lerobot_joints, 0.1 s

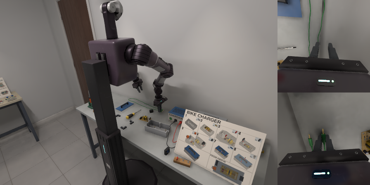R joints 59 0 -114 48 -54 -11 52, 457 -32 808, 1 -5 -100, -100 0 -1, 11. L joints 77 52 -116 101 -40 -29 42, 485 239 944, 34 0 -94, 94 2 34, 28. Torso joints 925. Base. Camera -545 -826 1586, 63 66 -41, 70 -71 -9
{"right_j1.pos": 59.5, "right_j2.pos": 0.4, "right_j3.pos": -113.7, "right_j4.pos": 48.5, "right_j5.pos": -54.5, "right_j6.pos": -11.0, "right_j7.pos": 51.8, "right_grip.pos": 10, "left_j1.pos": 77.2, "left_j2.pos": 52.0, "left_j3.pos": -115.9, "left_j4.pos": 101.3, "left_j5.pos": -40.2, "left_j6.pos": -28.5, "left_j7.pos": 42.3, "left_grip.pos": 25, "t1.pos": 925.1, "forward.pos": 0.0, "left.pos": 0.0, "turn_left.pos": 0.0}

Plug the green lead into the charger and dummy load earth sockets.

{"right_j1.pos": 63.9, "right_j2.pos": 5.4, "right_j3.pos": -110.5, "right_j4.pos": 60.3, "right_j5.pos": -59.7, "right_j6.pos": -14.0, "right_j7.pos": 56.6, "right_grip.pos": 0, "left_j1.pos": 76.2, "left_j2.pos": 49.0, "left_j3.pos": -114.7, "left_j4.pos": 100.2, "left_j5.pos": -41.9, "left_j6.pos": -28.4, "left_j7.pos": 44.7, "left_grip.pos": 25, "t1.pos": 925.1, "forward.pos": 0.0, "left.pos": -0.2, "turn_left.pos": 0.0}
